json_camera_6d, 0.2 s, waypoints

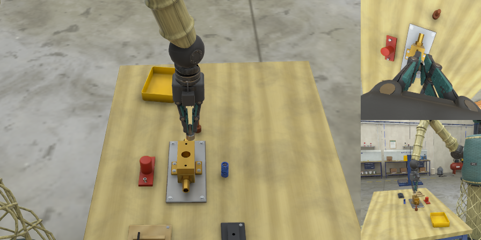R 26 5 1335, 5 76 65, 100 -2 -5, 11. Base. Camera 1026, -5 -76 -65
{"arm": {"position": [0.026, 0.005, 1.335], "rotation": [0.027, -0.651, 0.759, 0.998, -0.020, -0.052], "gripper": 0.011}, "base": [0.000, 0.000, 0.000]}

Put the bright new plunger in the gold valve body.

{"arm": {"position": [0.015, 0.033, 1.336], "rotation": [0.025, -0.647, 0.762, 0.999, -0.018, -0.048], "gripper": 0.000}, "base": [0.000, 0.000, 0.000]}
